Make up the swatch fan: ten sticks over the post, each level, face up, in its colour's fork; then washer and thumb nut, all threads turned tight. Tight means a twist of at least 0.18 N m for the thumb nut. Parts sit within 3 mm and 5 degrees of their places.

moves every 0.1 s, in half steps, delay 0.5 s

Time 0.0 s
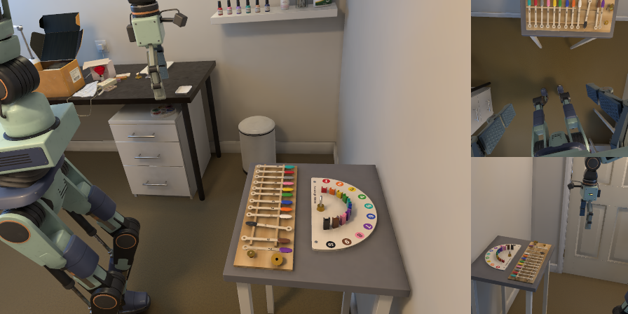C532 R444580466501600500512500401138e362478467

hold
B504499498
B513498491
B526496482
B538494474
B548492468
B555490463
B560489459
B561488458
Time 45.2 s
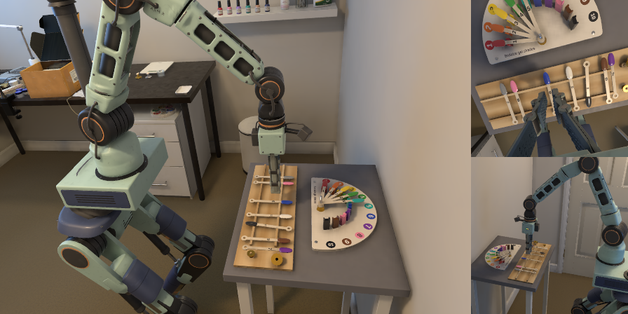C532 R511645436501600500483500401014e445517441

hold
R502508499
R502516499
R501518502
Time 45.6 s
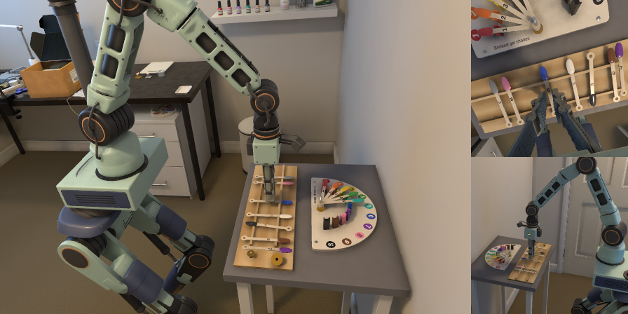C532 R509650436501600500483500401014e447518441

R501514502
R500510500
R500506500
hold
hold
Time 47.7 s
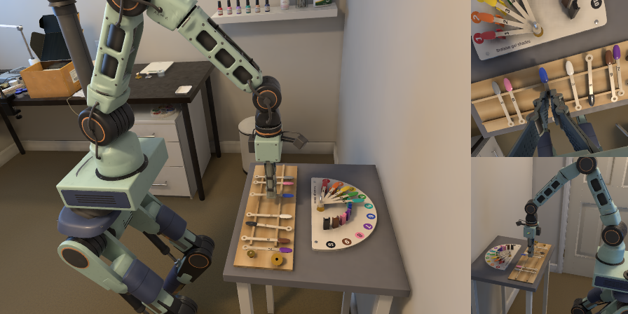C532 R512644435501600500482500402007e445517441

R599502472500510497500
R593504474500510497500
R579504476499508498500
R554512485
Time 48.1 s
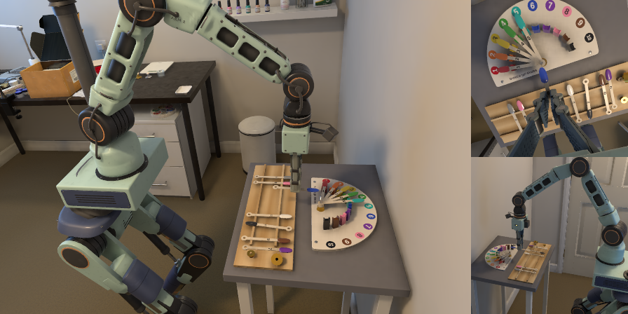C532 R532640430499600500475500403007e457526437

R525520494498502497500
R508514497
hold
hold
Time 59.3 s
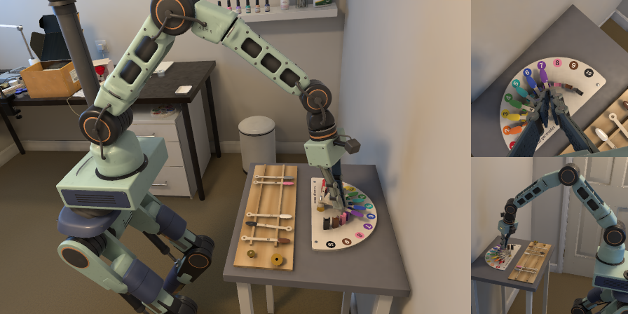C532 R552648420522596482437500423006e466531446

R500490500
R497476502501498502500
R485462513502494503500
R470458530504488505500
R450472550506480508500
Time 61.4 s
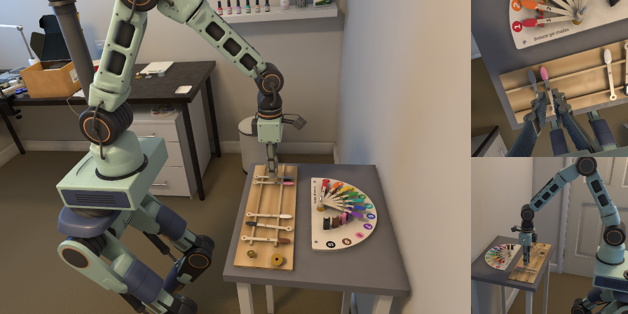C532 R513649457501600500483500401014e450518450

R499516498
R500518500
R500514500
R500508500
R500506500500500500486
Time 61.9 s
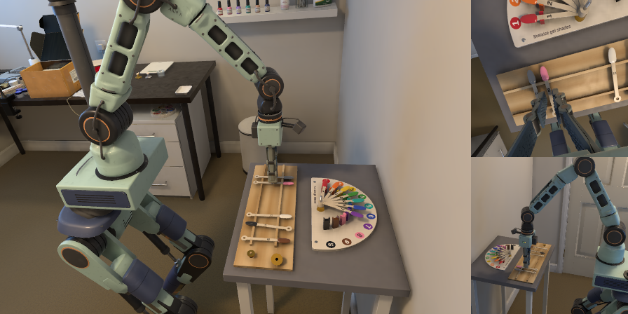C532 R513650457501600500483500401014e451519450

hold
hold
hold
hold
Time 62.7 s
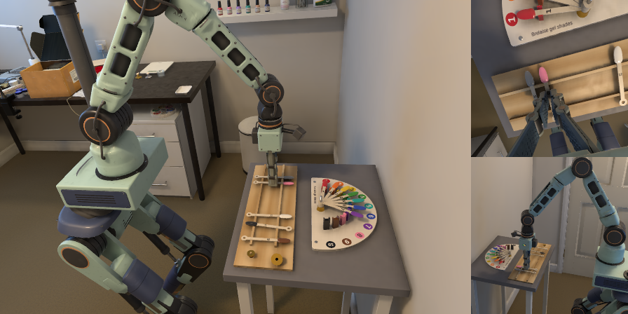C532 R513654457501600500483500401007e453520449

R505452494500502500500
R512438486500508500500
R533450463501520502500
R554472442500532503500
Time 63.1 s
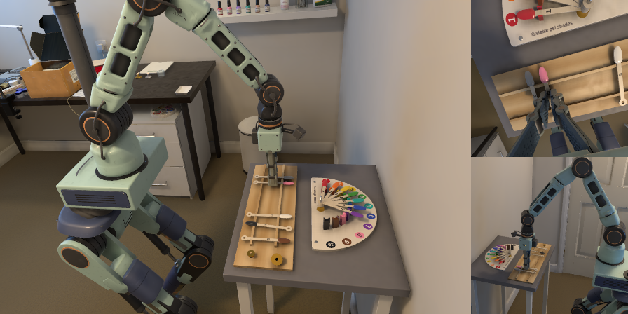C532 R513654457501600500483500401007e453520450

R565490430501540502500
R567498426499542498500
R567500423499542498500e541534472
R567500426499540498500e543538471
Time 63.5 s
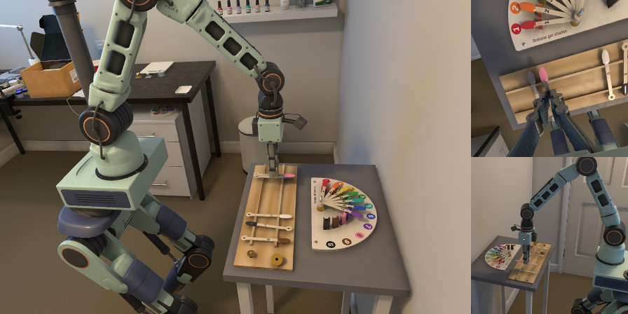C532 R515643455501600500478500402007e448517449

R567500426499540498500
R567500429499540498500
R560504433499538498500
R550506443499532498500
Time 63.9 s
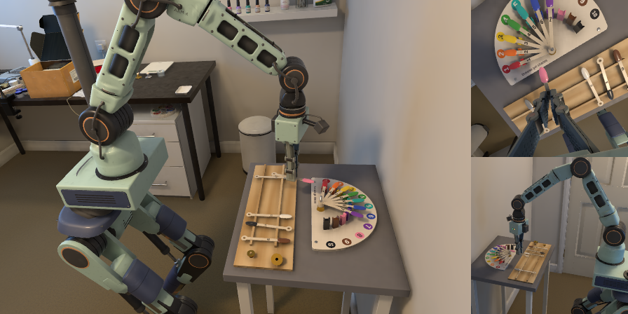C532 R529640439500600500451500413007e457524444

R533512463499520498500
R517518483499508498500
R505514496499502498500
hold
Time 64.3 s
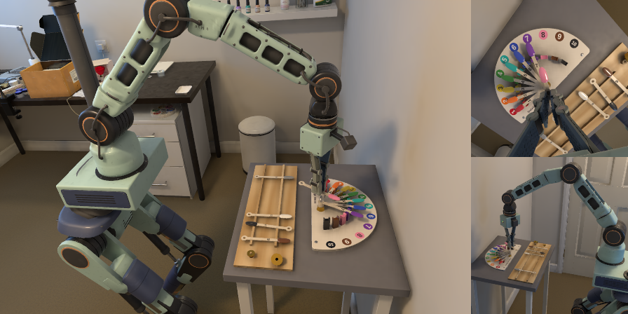C532 R544640423499600501427500432007e468534438

R500500500
hold
hold
R500502503
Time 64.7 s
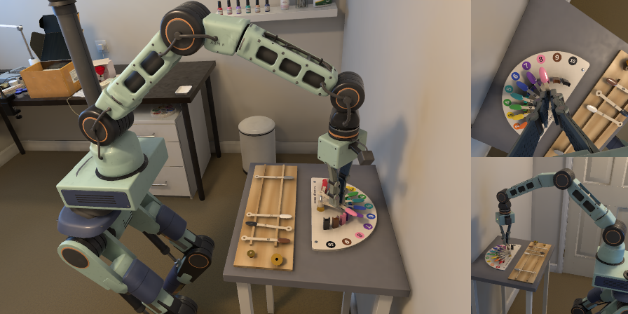C532 R550643416500600500418500442007e472539436

R500506503
R498508501
R500512500
R499516498500496500500
R500518497
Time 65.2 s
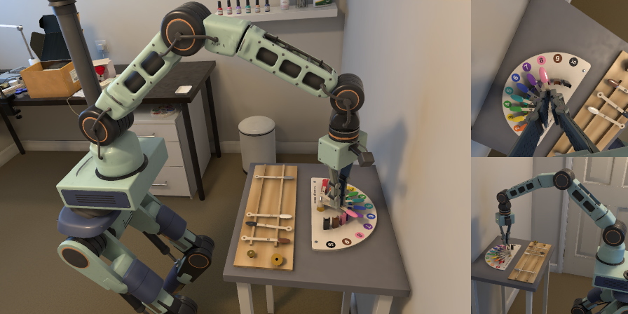C532 R550643416500600500418500442007e472539436

R502514499499504498500
R500506500497510500500
R500502500500500500500
R498502501500490500500
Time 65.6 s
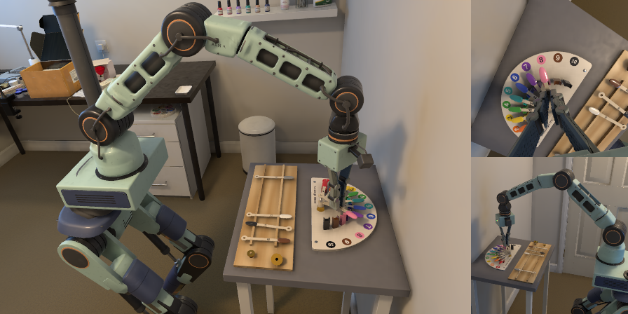C532 R550646417500600500419500442007e472540436

R498502501500498500500
R498502501500510500500
R500502500500506500500
R502504499500496500500
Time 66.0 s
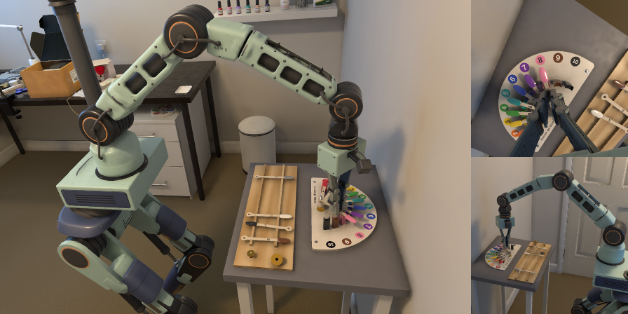C532 R550648417500600499417500444007e473541436

hold
hold
hold
R500500500500500500510
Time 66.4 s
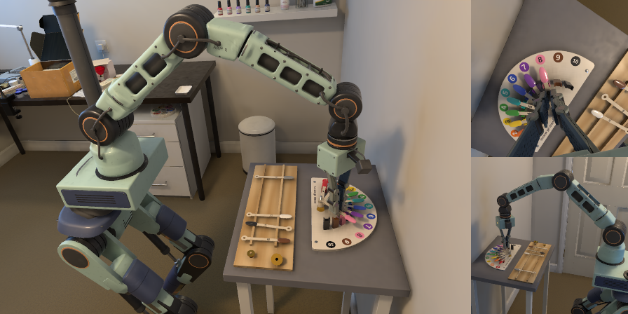C532 R550648417500600500417500444007e473541436

R500500500500500500507
hold
hold
R500492500
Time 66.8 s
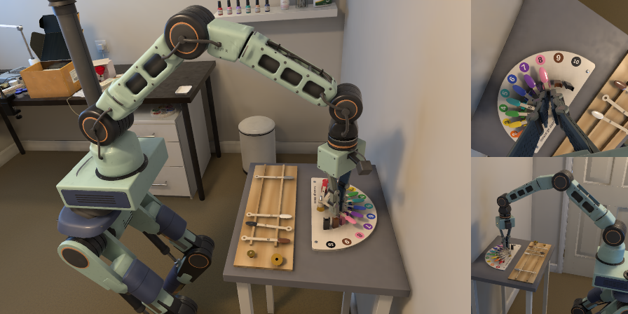C532 R550649417500600500418500442007e473541436

R500480500
R486466495500492500500
R460460487500480500500
R433466477500468500500
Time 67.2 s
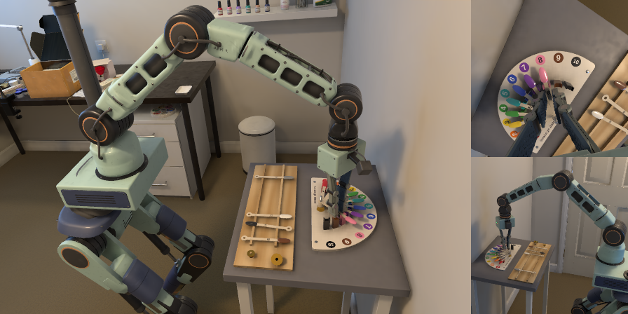C532 R550649417500600500418500442014e473541436

R410482469500458500500
R399496465500452500500
R398500466501450502500
R396500467500450503500
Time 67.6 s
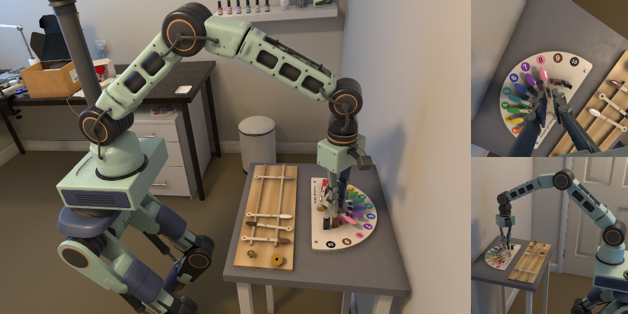C532 R548644416501600500421500439014e469536436

R398500466500450503500
R409514471501456502500
R431536477501466502500
R458544486501478502500
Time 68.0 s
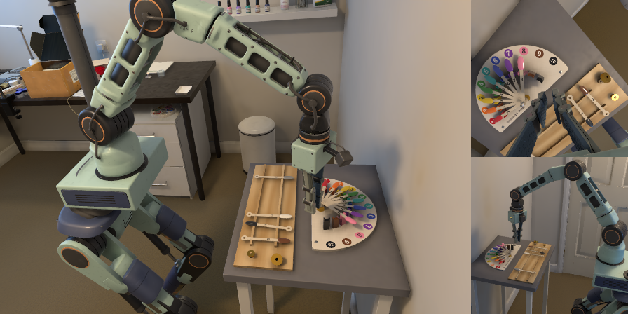C532 R528640409501600500445500417014e454524432

R481540494
R495526496
R502510499498500501500
hold
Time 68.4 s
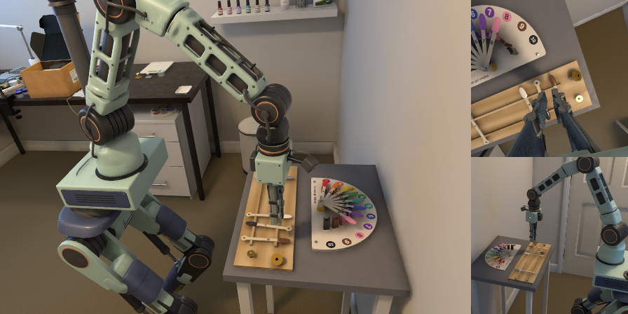C532 R507642402501600500476500403014e443519429

hold
hold
R500510500
R498518501
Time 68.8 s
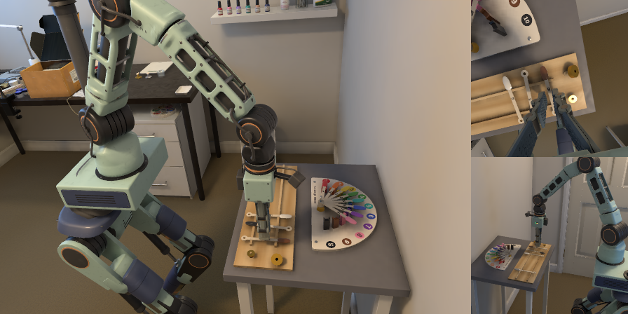C532 R503650401500600500483500401014e444520427

R498518501
R500512500
R500510500
R500508500500500500486
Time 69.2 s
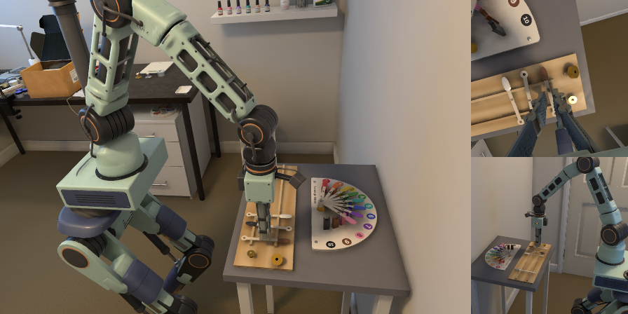C532 R504650401500600500483500401014e445521427

hold
hold
hold
hold
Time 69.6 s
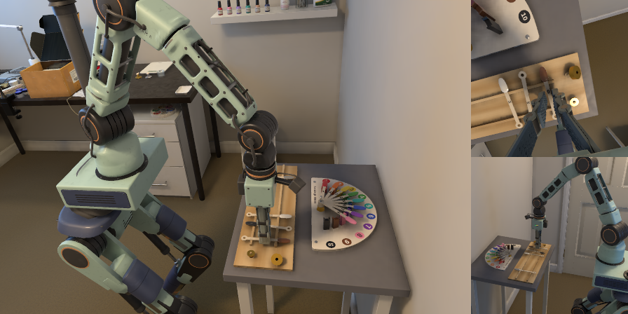C532 R503653401500600500483500401014e446522426

hold
R500498500
R500488500
R502474499
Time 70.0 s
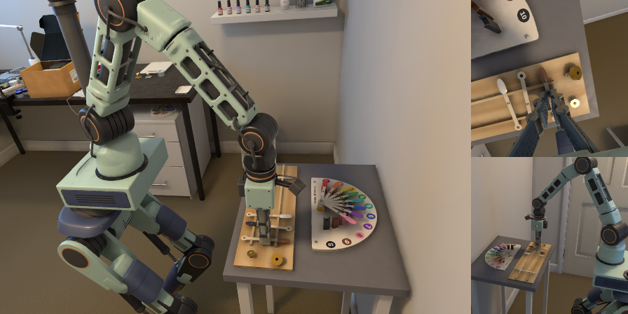C532 R503654401500600500483500401007e447522426

R507450502500504500500
R519436506500514500500
R549448516500536500500
R578472525500556500500
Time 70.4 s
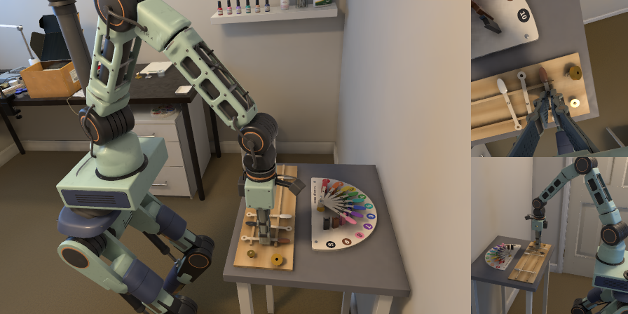C532 R503654401500600500483500401007e446522427

R594490530499568498500
R595498532498570497500e557532513
R595500532498572497500e558536514
R594502530500570497500e561540522
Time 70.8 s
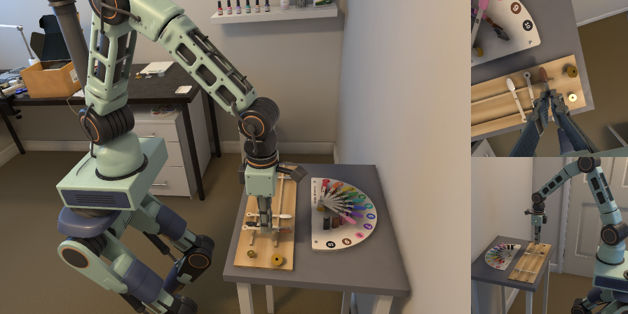C532 R507642402501600500475500403007e444519431

R587504527500564497500e561542525
R577506523499556498500e552540524
R549512516499538498500e535530514
R523518508499518498500e516516505
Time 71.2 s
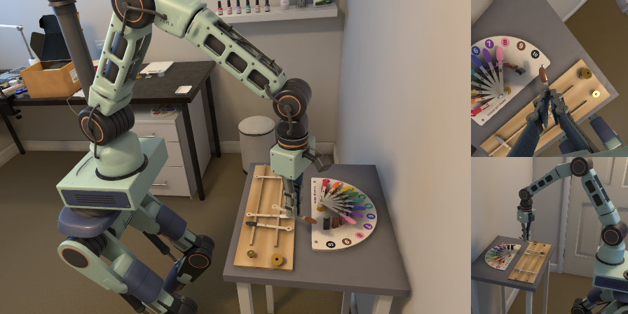C532 R527640409501600499430500428007e457526434

R506512501
hold
R500500500
hold
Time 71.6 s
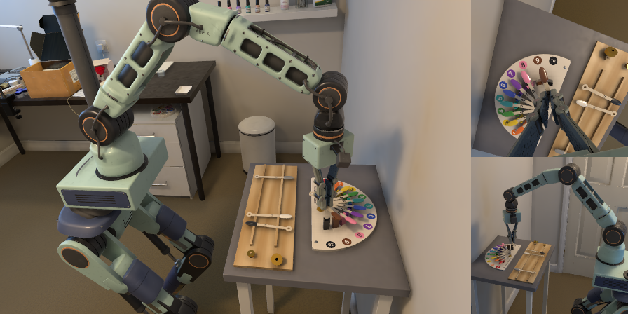C532 R545641414501600498406500466007e469535439

hold
R500502500
R500504500
R500508500500502500500
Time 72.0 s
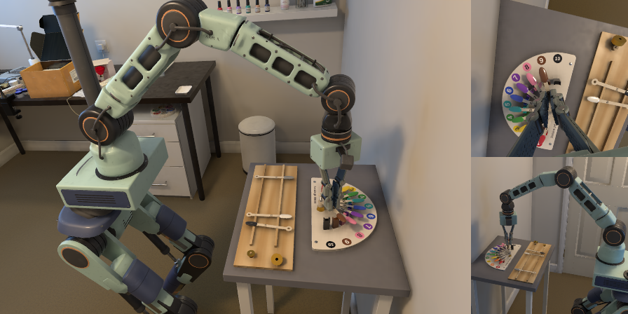C532 R546643415501600498405500470007e469536439

R500512500
R497516500
R498518497
R502514499
R506508501
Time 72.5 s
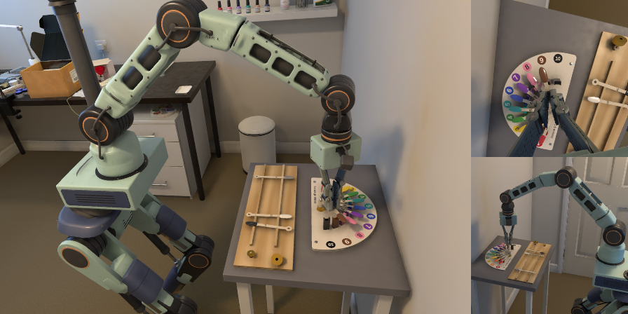C532 R546644415501600498405500470007e470536439

R500502500
R494502499499500498500
R498502501
R505502504
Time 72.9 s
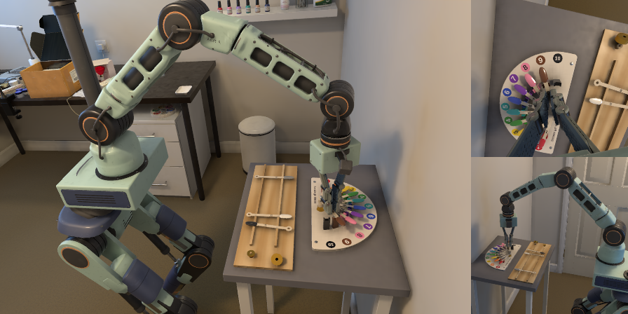C532 R546647415501600498404501471007e471537438

R502502503
R496502501
R497502500
R502502499
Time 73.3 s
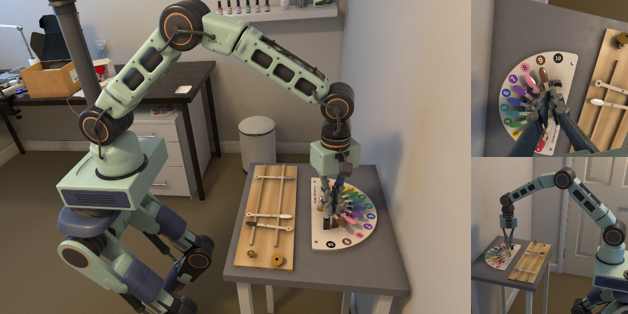C532 R546648415502600498404501471007e471537439

hold
hold
hold
R500500500500500500510
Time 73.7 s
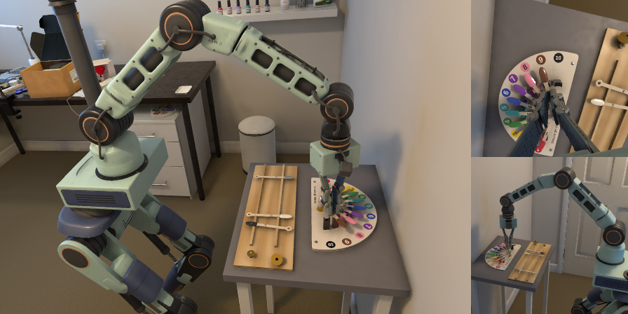C532 R546648415502600498404501471007e471537439

R500500500500500500507
hold
hold
R500498500
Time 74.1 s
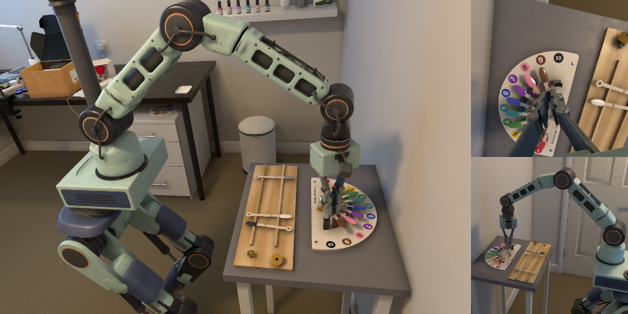C532 R546648415501600498404501471007e471537439

R500488500
R497476500500504500500
R484464499500524500500
R469462498500548500500
R452474496500570500500
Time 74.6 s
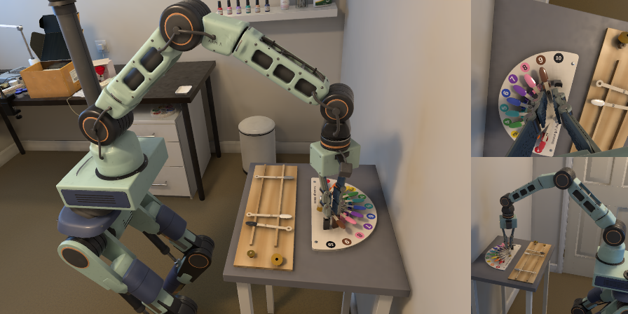C532 R546648415501600498404501471014e471537439

R445492496501584502500
R442500496501592502500
R440500497500592500500
R440500497500590500500
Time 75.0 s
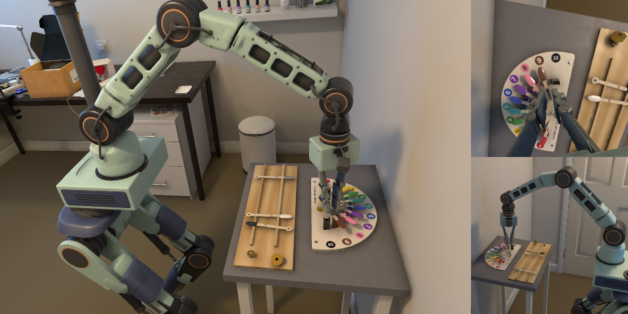C532 R544642415501600498401501483014e467533441

R440500497500592500500
R440502497500592500500
R440500497500590500500
R442500496500590500500
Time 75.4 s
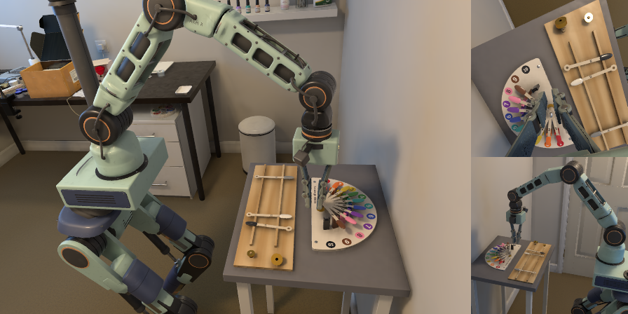C532 R532640414500600498411501546014e461526446

R443506497500588500500
R453526497500574500500
R464544499500554500500e506506501
R482542499501530502500
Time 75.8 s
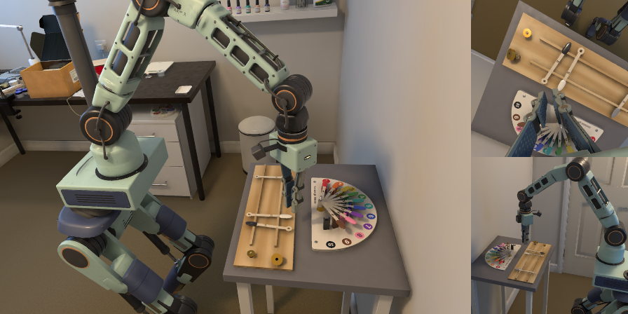C532 R519641413500600499461501592014e455521451

R493530500
R500518500
hold
hold
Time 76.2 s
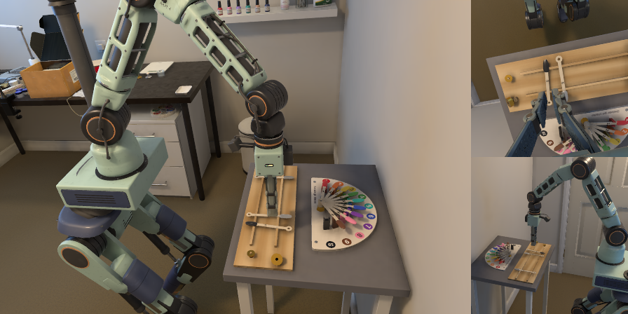C532 R507644413501600499520500598014e453520454

hold
R501508502
R501516502499500498500
R500518500
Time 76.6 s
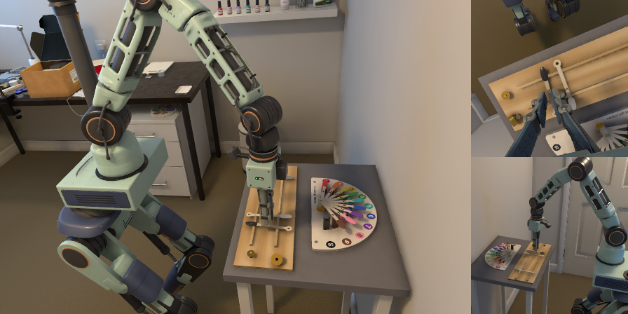C532 R506650412500600500528500596014e455521453

R500512500
R500508500
R500506500500500500486
hold
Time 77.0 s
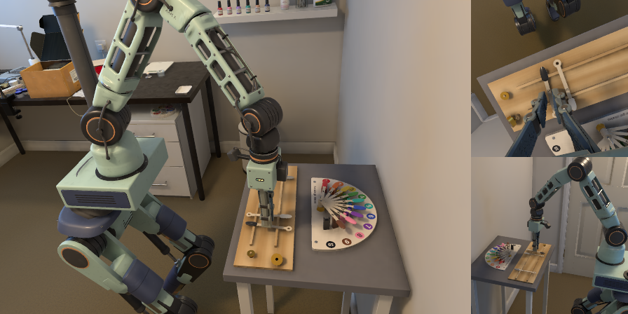C532 R506652412500600500528500596014e456522453

hold
hold
hold
hold
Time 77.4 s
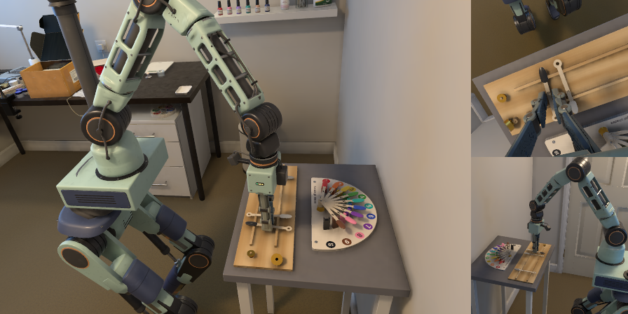C532 R506654413501600499528500596011e457523453

R500498500
R500488500
R502472499500498500500
R507446500500492500500
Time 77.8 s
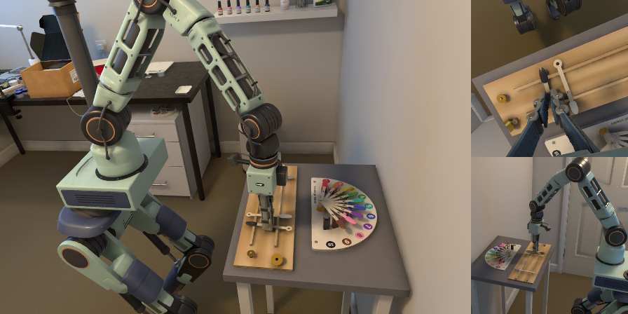C532 R506654412501600499528500596007e457523453

R514432502501480502500
R532448503500450503500
R554474502500420503500
R564492502500408503500
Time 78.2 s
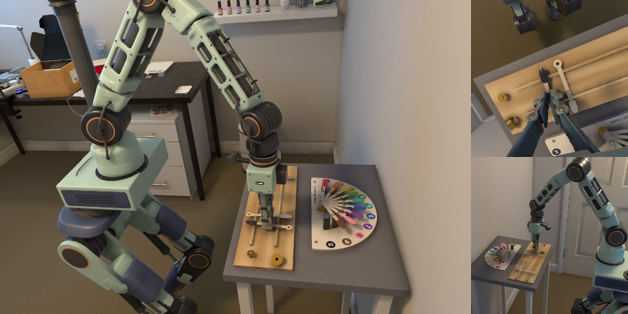C532 R506651412501600499528500596007e455522453

R564498502500408503500
R564500502498408501500
R564502502498408501500
R564500502498406501500
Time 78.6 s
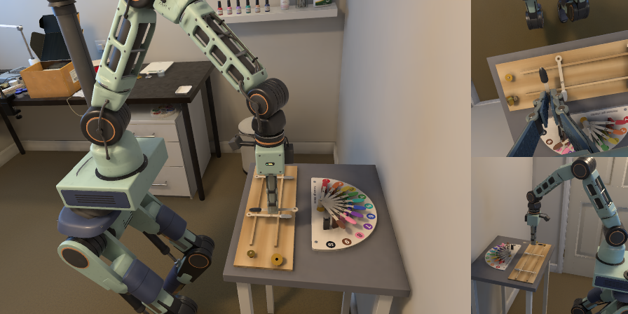C532 R513640413500600499491501600007e453520453

R562500504498408501500
R558502504500414500500
R552504504499424498500
R534512502499450498500
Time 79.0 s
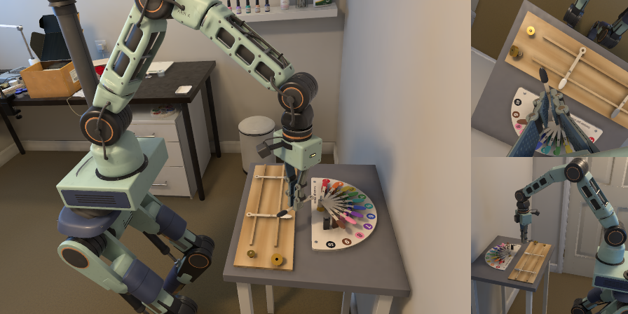C532 R527640414498600497429501570007e460526449

R518518501499474498500
R506514501
R500504500500498500500
hold
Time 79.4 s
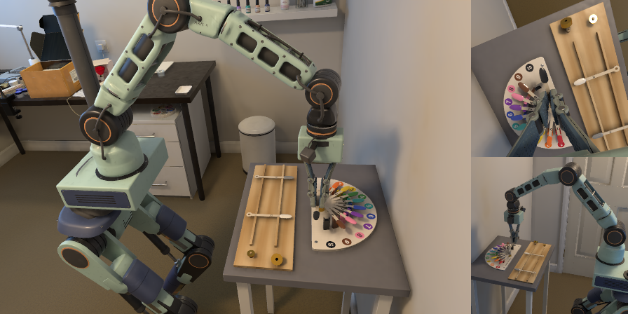C532 R540640414500600495401500513007e466531444

hold
R500504497
R500508497
R500510497
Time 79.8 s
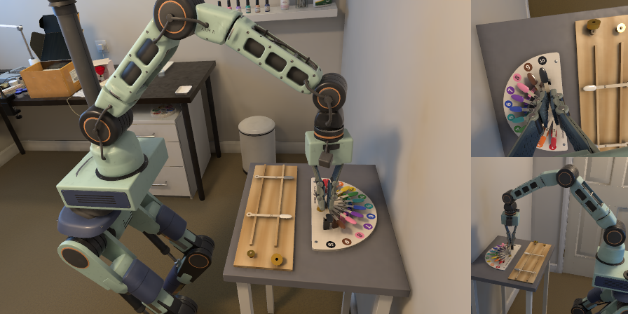C532 R542643415501600495400501501007e468533444

R499510498
R497514500
R496518498
R502514499
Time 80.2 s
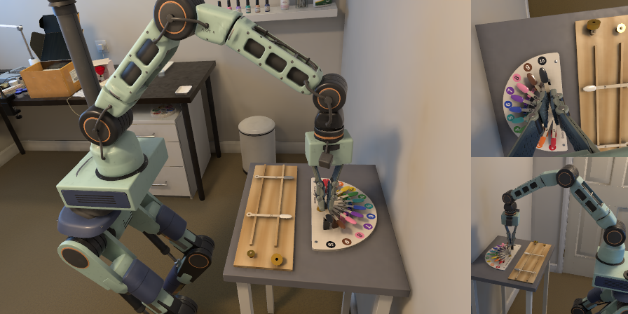C532 R542644414501600495400501501007e468534443

R506506498
R500502500
R494502499
R498502501
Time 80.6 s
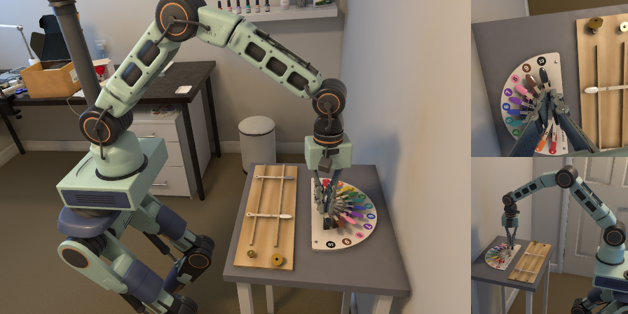C532 R542647414501600495400501502007e469534443

R506504501
R502504503
R496504501
hold
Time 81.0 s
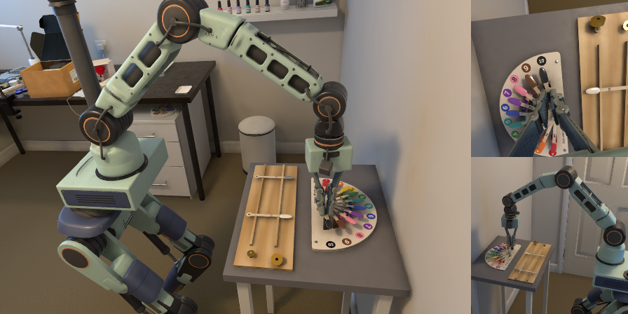C532 R542647414501600495400501502007e469535443

R502502499
hold
hold
hold
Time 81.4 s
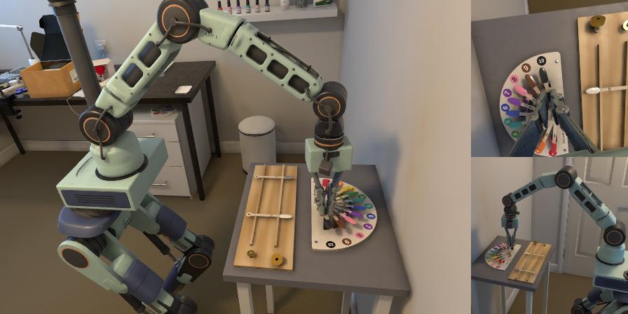C532 R542648414501600495400501502007e469535443

R500500500500500500510
R500500500500500500507
hold
hold
